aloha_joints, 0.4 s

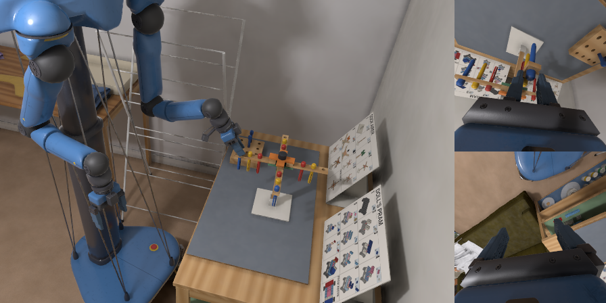R joints 8 -40 136 0 -88 0, 224 -236 973, 14 -2 -99, 14 99 0, 94. L joints -7 -6 123 -19 -89 33, 480 238 1057, 47 27 -84, -50 87 -1, 30. Torso joints 835. Base. Camera 927 -877 2004, -32 71 -63, 88 46 7
[-0.123, -0.109, 2.149, -0.327, -1.561, 0.570, 0.31, 0.137, -0.697, 2.376, -0.002, -1.540, 0.005, 1.00, 0.835, 0.000, 0.000, 0.000]

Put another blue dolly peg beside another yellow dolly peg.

[-0.039, -0.074, 2.248, -0.306, -1.688, 0.498, 0.32, 0.133, -0.699, 2.376, -0.003, -1.539, 0.009, 1.00, 0.835, 0.000, 0.000, 0.000]
